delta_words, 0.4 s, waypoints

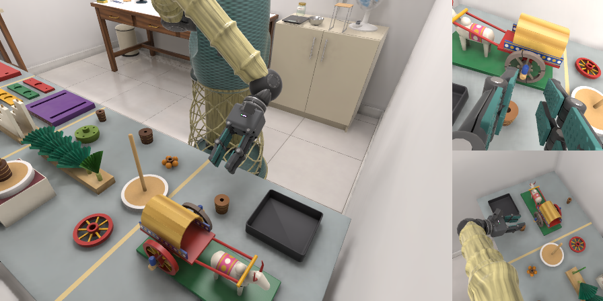R 2 437 488, -46 52 -72, -84 -1 54, 34. Camera 581, 1 64 77, 100 -2 0

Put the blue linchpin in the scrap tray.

R left 14 down 31 near 28 tipaway 1 tipright 1
